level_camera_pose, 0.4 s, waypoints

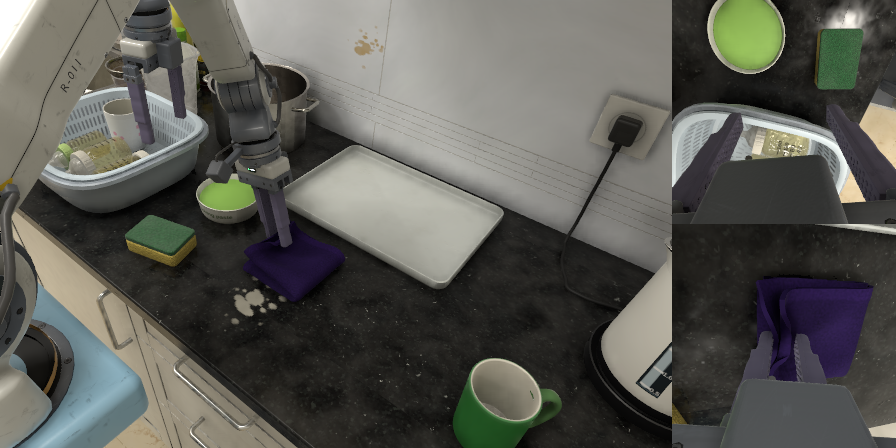R -59 518 587, 20 97 -16, 75 -26 -61, 20. L -247 379 686, 0 100 0, -30 0 -95, 80. Camera 561, 4 64 77, 100 -7 0
R485630397520597484575474439020 L438595422500600500470500405080

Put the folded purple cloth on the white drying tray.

R484628398520597485577475442039
